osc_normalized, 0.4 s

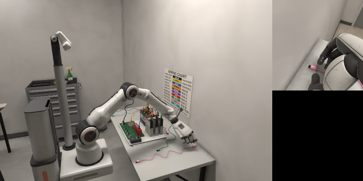R 829 8 47, 45 3 -89, 9 -100 1, 15, tips 25 41 155, 25 92 156, 9 62 105, -14 57 94, -31 55 84. Base. Camera 33 -931 814, 33 90 -29, 94 -34 -1

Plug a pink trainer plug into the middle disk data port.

[0.022, -0.022, -0.021, 0.007, -0.009, -0.007, 0.78, 0.000, 0.000, 0.000, 0.000, 0.000, 0.000, 0.000, 0.000, 0.000, 0.000, 0.000, 0.000, 0.000, 0.000, 0.000, 0.000, 0.000, 0.000]
